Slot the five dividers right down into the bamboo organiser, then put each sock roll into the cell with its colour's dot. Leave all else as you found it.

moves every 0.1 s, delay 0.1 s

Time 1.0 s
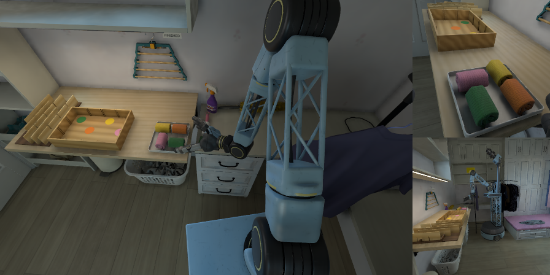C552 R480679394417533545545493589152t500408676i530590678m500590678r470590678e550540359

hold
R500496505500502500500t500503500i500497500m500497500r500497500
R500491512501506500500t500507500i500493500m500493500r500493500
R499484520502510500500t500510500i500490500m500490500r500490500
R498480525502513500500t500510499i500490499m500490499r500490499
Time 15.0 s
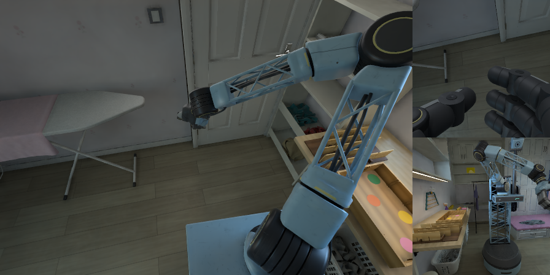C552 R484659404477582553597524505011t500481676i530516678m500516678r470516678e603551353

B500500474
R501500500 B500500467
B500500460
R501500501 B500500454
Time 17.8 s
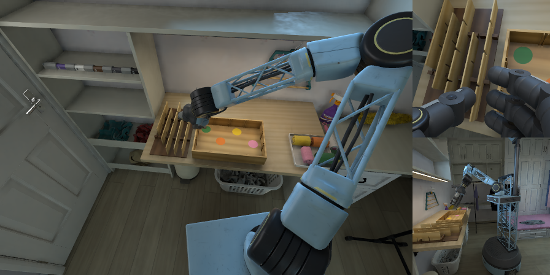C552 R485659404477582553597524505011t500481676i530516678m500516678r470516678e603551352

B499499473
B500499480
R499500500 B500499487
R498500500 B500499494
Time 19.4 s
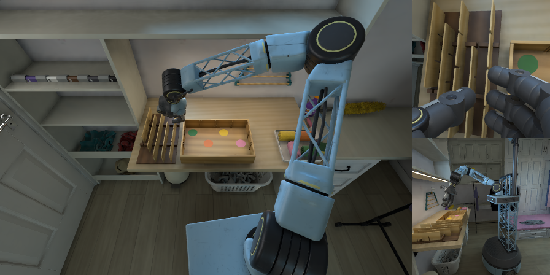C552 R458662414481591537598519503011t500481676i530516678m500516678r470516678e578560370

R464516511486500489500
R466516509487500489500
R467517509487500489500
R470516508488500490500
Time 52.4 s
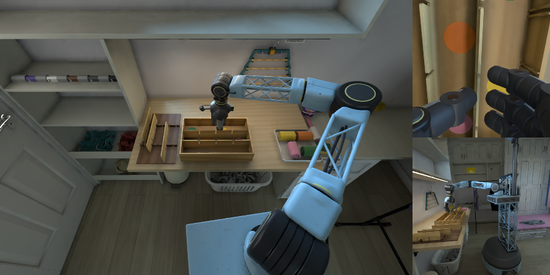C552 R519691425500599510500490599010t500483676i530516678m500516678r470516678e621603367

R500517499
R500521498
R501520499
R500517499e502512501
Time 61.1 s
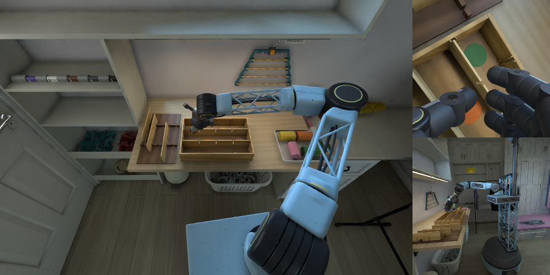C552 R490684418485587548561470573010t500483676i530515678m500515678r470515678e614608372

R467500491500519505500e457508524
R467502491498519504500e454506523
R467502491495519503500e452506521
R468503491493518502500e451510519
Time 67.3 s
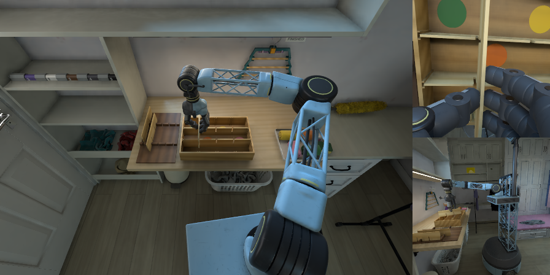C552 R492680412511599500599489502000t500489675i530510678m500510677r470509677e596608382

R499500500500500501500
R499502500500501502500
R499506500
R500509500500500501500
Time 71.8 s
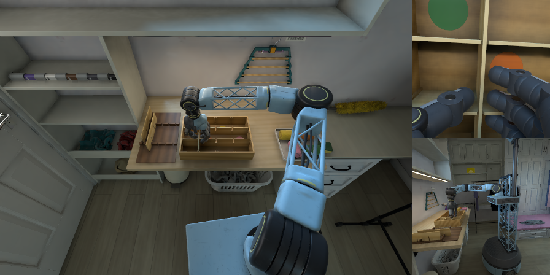C552 R492698411509599509600491501014t500480676i530517678m500517678r470517678e598617382

R484466501507500504500t500504499i500498500m500499500r500497499
R472470502511500506500t500499500i500501500m500501500r500501500
R462478503514500507500t500499500r500501500e484491507
R455485504516501508500t500500501i500500501m500500501r500500501e480496509
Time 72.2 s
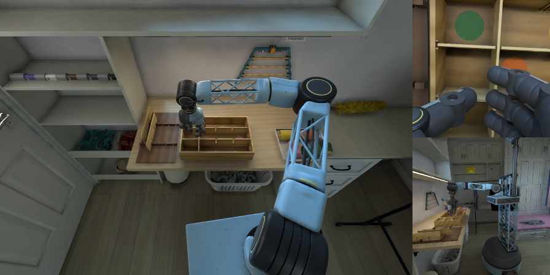C552 R483686412503598520600497500010t500482675i530516678m500516678r470516678e597609382

R451487505516501509500m500499500e474498510
R448491506513500507500i500499500m500499500e464501512
R445493507508500505500e456500513
R444501508501500501500e446503514
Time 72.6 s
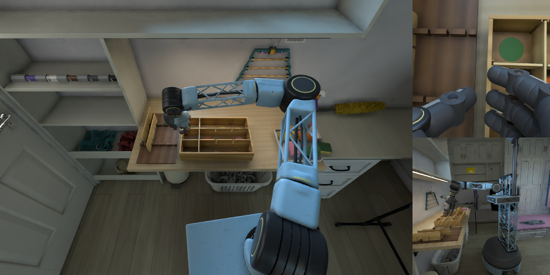C552 R462683415493592539600507499010t500482676i530515678m500516678r470515679e585610386

R444506509494500497500e438505513
R446510509489500494500e433507511
R450513509486500492500e429512508
R456513508485500492500e433514504
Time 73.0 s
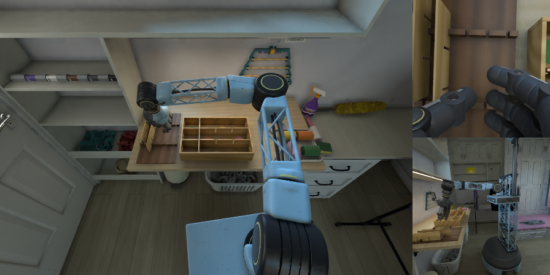C552 R440686418499596529600502498010t500483676i530515678m500516678r470515679e560612391

R461513507486500492500
R470510505490500494500
R478506503493500496500
R489503502496500498500
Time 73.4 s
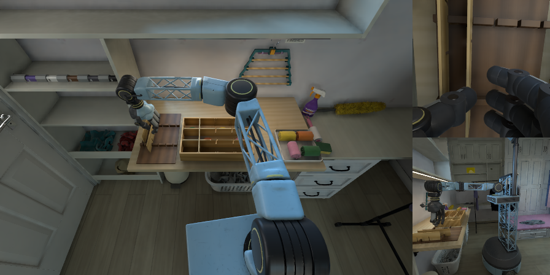C552 R426692420510599511599490499010t500483676i530515678m500516678r470515679e535617391

R496501501
hold
hold
hold
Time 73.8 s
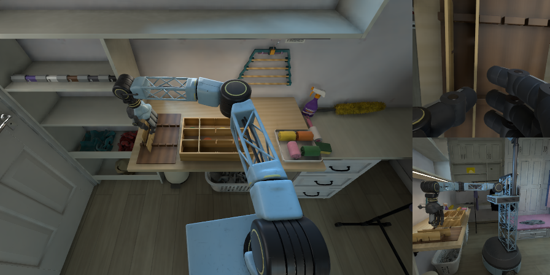C552 R424692420511599508599489499010t500483676i530515678m500516678r470515679e529618391

hold
R497507500
R495516500
R496521499
R498519499
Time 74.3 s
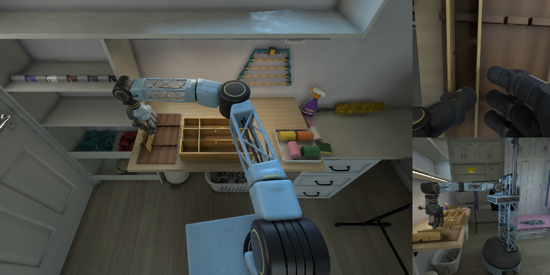C552 R422695420511599508599489499010t500483676i530515678m500516678r470515679e528620391

R500516498
R500514498e503511500
R500508499
hold
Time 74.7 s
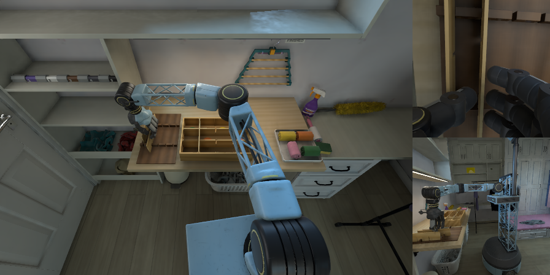C552 R422702419511599508599489499010t500483676i530515678m500516678r470515679e528623391

hold
hold
Rt500502500i500498500m500498500r500497500
Rt500506500i500495500m500495500r500494500
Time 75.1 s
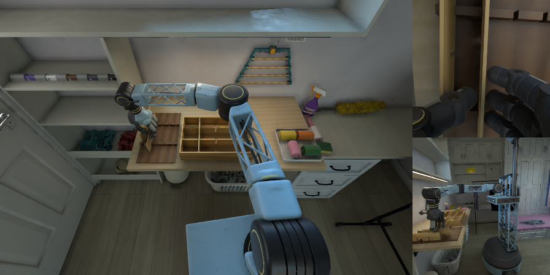C552 R422701419511599508599489499010t500483676i530515678m500516678r470515679e527623391

R500500500r500494500
Rt500506500i500495500m500495500r500494500
R500498500t500501500i500498500m500495500r500499499
R500489500t500507497i500497499m500497499r500495498
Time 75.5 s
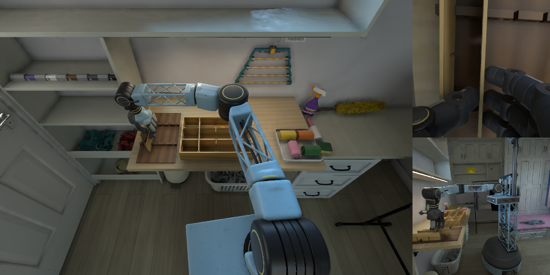C552 R422701419511599508599489499001t500487677i530511678m500512678r470511679e527623391

R500478500t500518491i500491496m500492496r500488495
R500464499t500528484i500485493m500486493r500483493
R502456499t500530482i500484492m500485492r500483491
R510454499i500483492m500485493r500483492e511476499
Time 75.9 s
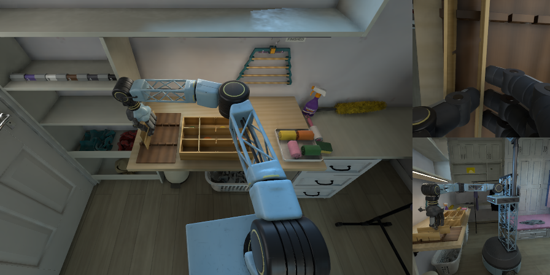C552 R422693419511599508599489499000t500488676i530510678m500510678r470509678e528618390

R521458498e520482501
R536473498499500500500m500485493
R547488496
R554499495498500500500
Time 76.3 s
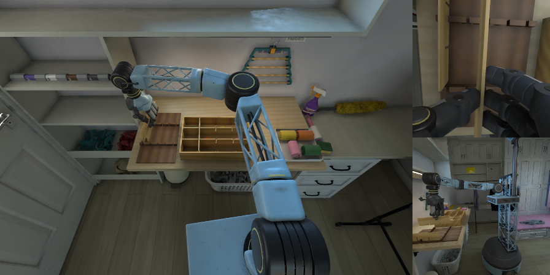C552 R430677419511599509599489499000t500489675i530510678m500510678r470509678e536609391

R555500495e553501500
R555501496498500499500
R555501496498499499500
R555500495497499499500
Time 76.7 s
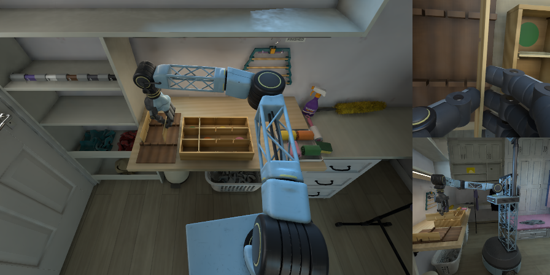C552 R452676417510599507599490500000t500489675i530510678m500510678r470509678e559609391

R555500495e552501490
R555501496e552503488
R555501495498500499500e551503486
R554499495e549501484
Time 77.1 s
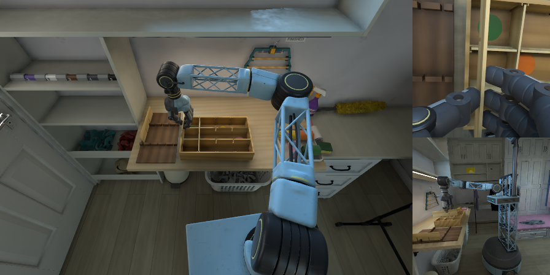C552 R475676415511599505599489501000t500489675i530510678m500510678r470509678e581608387

R554500495497500499500e547500482
R554500496e547502480
R553500496
R548500495498500499500
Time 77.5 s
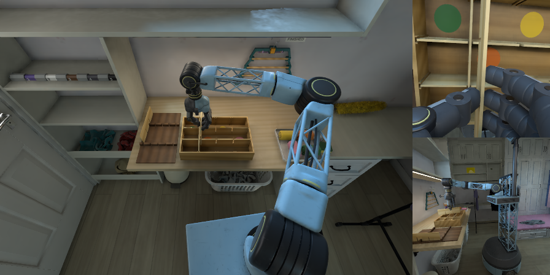C552 R498676413511599503599489501000t500489675i530510678m500510678r470509678e601609380

R541500496
R527505498e521506488
R513510499e510509495
R503509500e503506499
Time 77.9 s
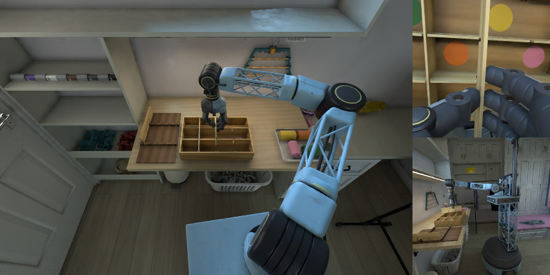C552 R514677412511599501599489501000t500489675i530510678m500510678r470509678e615610372

R500503500
hold
hold
R500502501499500501500
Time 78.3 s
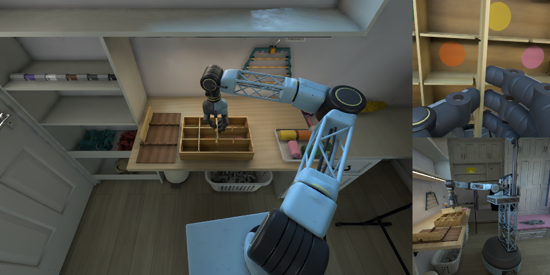C552 R515679412512599501599488501000t500489675i530510678m500510678r470509678e616611372

R500504503498500502500
R500508503498500502500
R499510501
R499510499
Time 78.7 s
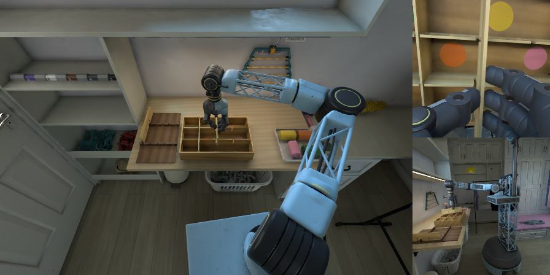C552 R515680413510600499600490502000t500489675i530510678m500510678r470509678e616613372

R500509500
R501507502
R501505503501501500500
R500506503503501500500
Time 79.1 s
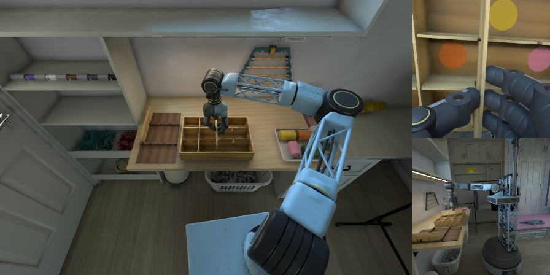C552 R515684413510600499600490502000t500489675i530510678m500510678r470509678e617614372

R500509502505500500500
R500509499506500500500
R500508498506500500500
R500505499
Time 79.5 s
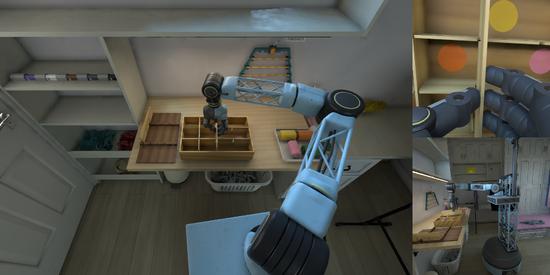C552 R515687412510599504600490501000t500489675i530510678m500510678r470509678e618615371

hold
hold
hold
R501502500
R501506500
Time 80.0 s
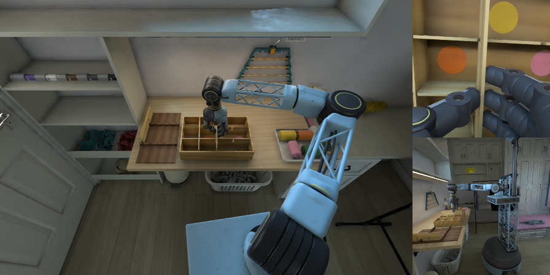C552 R515688412510599507600490500000t500489675i530510678m500510678r470509678e618615371

R500512500
R500517500
R500521500
R500521500e500514501
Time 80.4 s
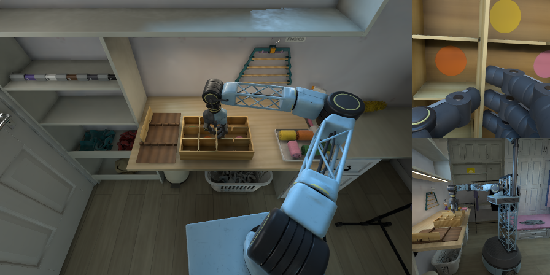C552 R515692412510599507600490500000t500489675i530510678m500510678r470509678e619617371

R500519500t500528484i500482492m500484493r500484493e502513500
R501516501e501511500
R501509501
R501504501500500500500
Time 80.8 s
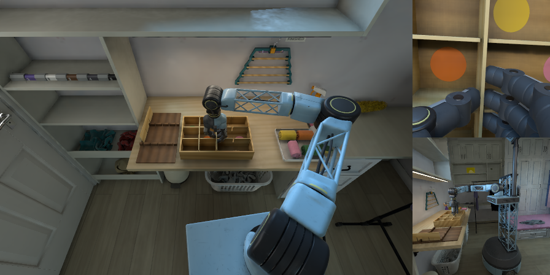C552 R515700412509599508600491500000t500489675i530510678m500510678r470509678e619621371

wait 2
Rt500515493i500491496m500492496r500491496
R501499501t500499500i500499500m500499500r500499500
Ri500501500m500501500r500501500
hold
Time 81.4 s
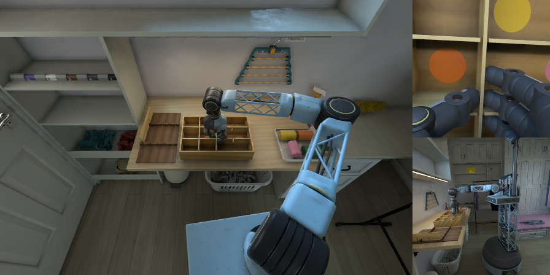C552 R515701412509599508600491500000t500487676i530510678m500510678r470510679e619622371

R500499500t500500499i500501500m500501500r500501500
R500499500i500501500m500501500r500501500
Rt500496500i500505500m500505500r500505500
Rt500494500i500506500m500506500r500507500
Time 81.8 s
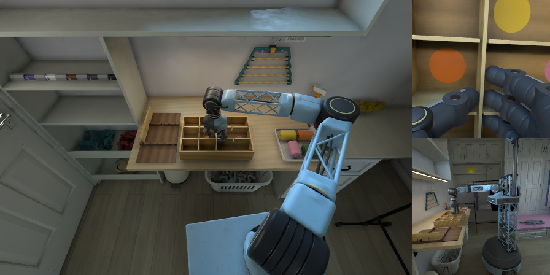C552 R515701412509599508600491500003t500485676i530512678m500512678r470512679e619622371

Rt500494500r500505499
Rt500497500
hold
R500498500t500502500i500498500m500498500r500499500
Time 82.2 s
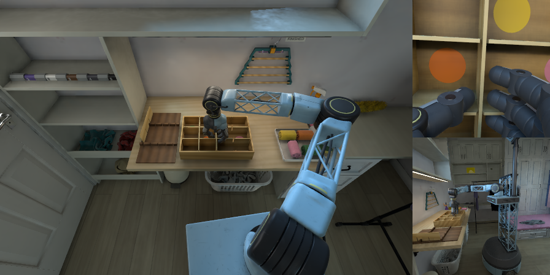C552 R515701412509599508600491500014t500480676i530517678m500517678r470517678e619622371

R500489500i500499500m500499500r500499500
R498479500501500500500t500506498i500496499m500496499r500497499
R489471501504500502500t500501500i500499500m500499500r500499500
R477469504509500504500t500504498i500497499m500497499r500498499
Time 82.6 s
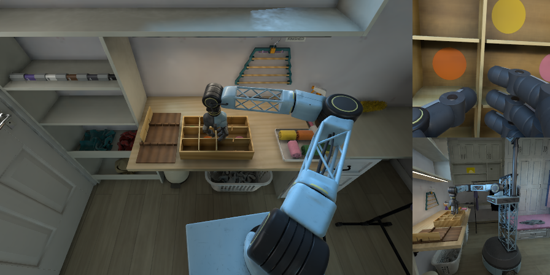C552 R515695412509599509600491500009t500483675i530515678m500515678r470515677e619619371

R465476506513500507500t500499501i500501501m500501501r500500501e489493507
R457485507516500508500i500501500m500501500e486501510
R454492508518500509500e484504511
R453493509519500509500e481507512
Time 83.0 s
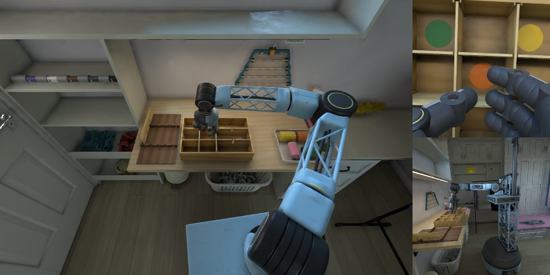C552 R500688415500596527600500499009t500483675i530515678m500515678r470515678e614617374

R451491509518500509500e476506514
R448492510517500509500e471507516
R445495511514500507500e463507519
R444497512510500505500e455506520
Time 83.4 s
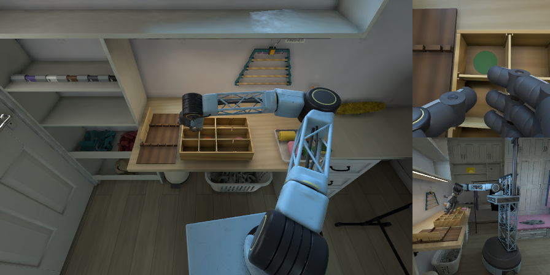C552 R479684420489586550599513501010t500483676i530516678m500516678r470515678e604618379

R443499513e447503521
R442501513500500500500e441504520
R442502514495500497500e436501518
R443508513490500495500e433503515
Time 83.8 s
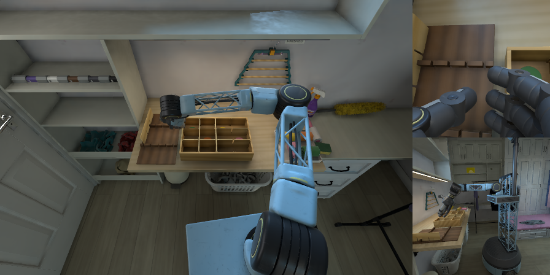C552 R455685425488584553599514501010t500483676i530516678m500516678r470515678e582621388

R445507514487500494500e429502511
R448507514485500493500e428502507
R453509512484500492500
R456507512485500493500
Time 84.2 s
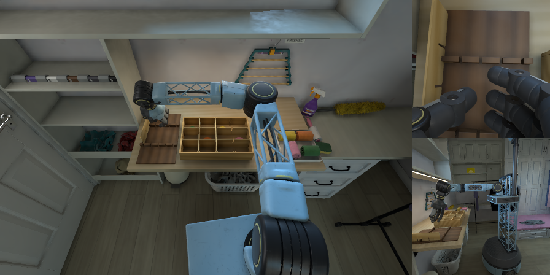C552 R433687430497594535600503499010t500483676i530516678m500516678r470515678e554621392

R461507510486500493500
R463507510487500494500
R467507508489500495500
R476505506492500496500
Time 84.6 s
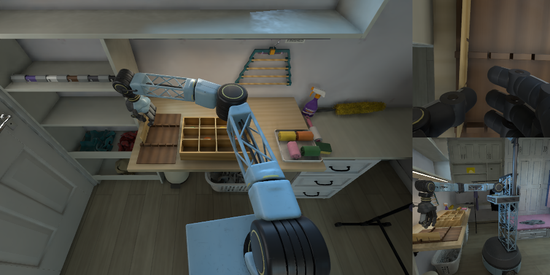C552 R417691433508599515600493499010t500483676i530516678m500516678r470515678e526622390

R486503504495500497500
R494501502
hold
hold
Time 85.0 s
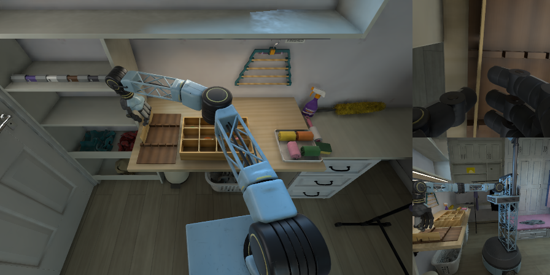C552 R412692435511599508599489499010t500483676i530516678m500516678r470515678e512623387

hold
hold
R499508502501501500500
R499516504501503500500e497512500
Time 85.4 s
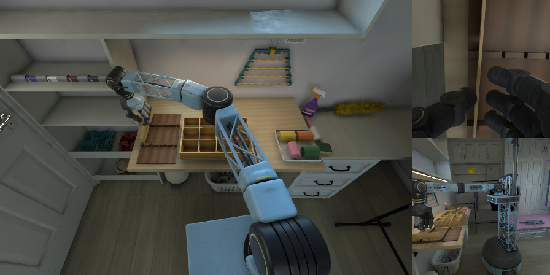C552 R412692435511599508599489499010t500483676i530516678m500516678r470515678e512623387

R499521503
R500520501
R500516500
R500514500
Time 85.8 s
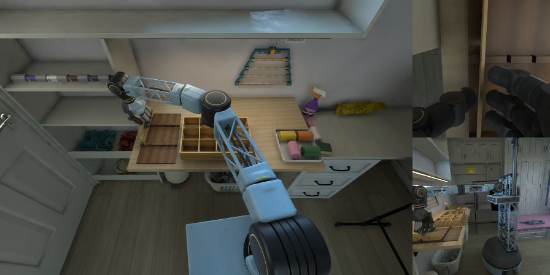C552 R411700436512599509599489497010t500483676i530516678m500516678r470515678e511627387

R500508500
hold
hold
hold
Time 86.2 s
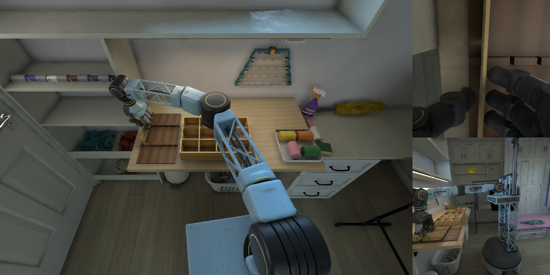C552 R411703436512599509599489497010t500483676i530516678m500516678r470515678e511629386

Rt500502500i500499500m500499500r500497499
Rt500505500i500496500m500496500r500494499
Rr500495500
Rt500505500i500496500m500496500r500496500
Rt500505500i500501500m500496500r500501500
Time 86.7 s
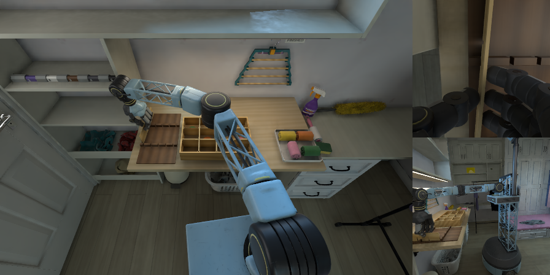C552 R411703436511599509599489497003t500486676i530513678m500513678r470511678e511629386

Rt500501500i500499500m500501500r500499500
Rt500511495i500494498m500495498r500493498
Rt500521489i500487495m500488495r500486495
R500498500t500528483i500483493m500484493r500483492
R500489500
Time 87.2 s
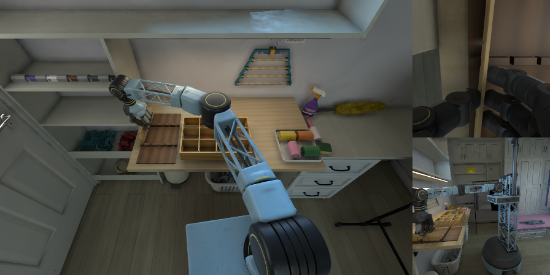C552 R411703436511599509599489497000t500489676i530513678m500511678r470510678e511629386

R500477499t500528484i500483493m500484493r500484493
R501463499
R502455499
R510453498e512477502
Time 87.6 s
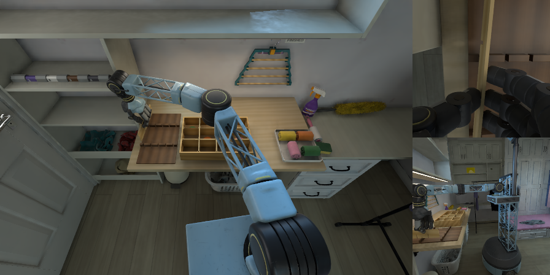C552 R411695435511599509599489496000t500490675i530512678m500511677r470509678e511624387

R522459496499500500500e522482506
R538474494e539490510
R549490492
R555500490498500500500
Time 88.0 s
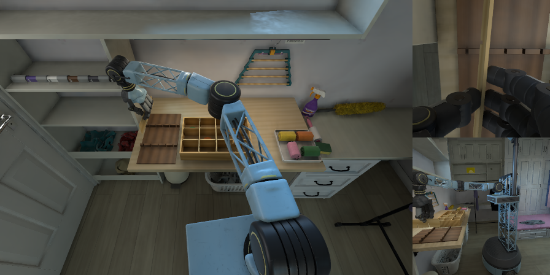C552 R420679434511599509599489496000t500490675i530512678m500511677r470509678e521617389

R555500490
R555500489498499499500
R555500489e556487499
R555501490498500499500e555484496
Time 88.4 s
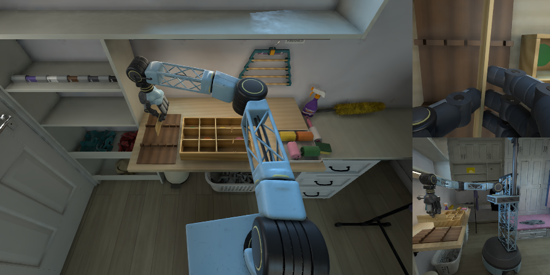C552 R442679430510599508599490497000t500490675i530512678m500511677r470509678e545617392

R556500490498500499500e552491495
R555501490497500499500
R555501489
R555501489498499500500e553501488
